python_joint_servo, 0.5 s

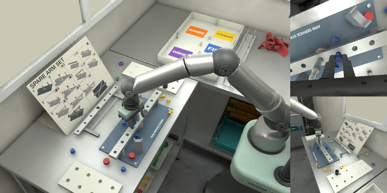R joints -23 41 2 80 -1 59 -140, 593 245 96, 0 0 -100, 26 97 0, 16. Torso joints 483. Camera 181 891 1089, 32 -60 -73, -88 -48 0
arm.servo_j([-0.397, 0.707, 0.029, 1.398, -0.017, 1.037, -2.450])
arm.gripper.move(0.016)
torso.move(0.483)

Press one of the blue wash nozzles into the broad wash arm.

arm.servo_j([-0.412, 0.743, 0.004, 1.404, 0.001, 1.005, -2.464])
arm.gripper.move(0.000)
